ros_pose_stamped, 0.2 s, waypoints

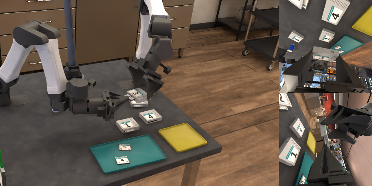R 344 90 125, 25 97 1, -1 -1 100, 2. L 336 164 133, 13 -50 -85, 97 25 1, 69. Camera 1405 -461 857, -75 43 -51, 44 89 11
right_pose: {position: {x: 0.3441, y: 0.0897, z: 0.1249}, orientation: {x: 0.084, y: 0.697, z: 0.706, w: 0.093}}
right_gripper: {position: 0.0021}
left_pose: {position: {x: 0.3364, y: 0.1636, z: 0.1328}, orientation: {x: 0.592, y: 0.759, z: -0.163, w: 0.215}}
left_gripper: {position: 0.0691}

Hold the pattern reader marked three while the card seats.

right_pose: {position: {x: 0.3431, y: 0.0908, z: 0.1242}, orientation: {x: 0.084, y: 0.698, z: 0.705, w: 0.092}}
right_gripper: {position: 0.0000}
left_pose: {position: {x: 0.3356, y: 0.1623, z: 0.1323}, orientation: {x: 0.589, y: 0.763, z: -0.161, w: 0.212}}
left_gripper: {position: 0.0643}
